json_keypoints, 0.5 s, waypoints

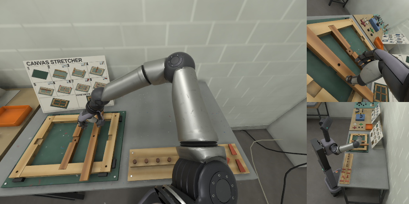R 519 -45 91, 0 0 -100, 61 80 0, 44, tips 13 11 105, 18 68 105, 3 68 105, -11 68 103. Base. Head -43 48. Camera 108 -56 586, 49 -46 -74, -68 -73 0
{"arm": {"points": [518.9, -45.7, 211.5, 499.6, -71.0, 91.4, 538.6, -19.8, 91.5], "thumb": [12.8, 11.0, 104.5], "index": [17.7, 68.3, 105.2], "middle": [3.3, 67.7, 105.1], "ring": [-10.5, 67.9, 102.6]}, "base": [0.0, 0.0, 0.000], "head": [-0.754, 0.839]}

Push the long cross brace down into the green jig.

{"arm": {"points": [519.4, -46.6, 159.8, 499.6, -72.7, 39.9, 538.2, -21.1, 39.6], "thumb": [12.6, 10.8, 104.3], "index": [17.7, 69.0, 105.2], "middle": [2.9, 68.3, 105.0], "ring": [-11.0, 68.2, 102.6]}, "base": [0.0, 0.1, 0.000]}
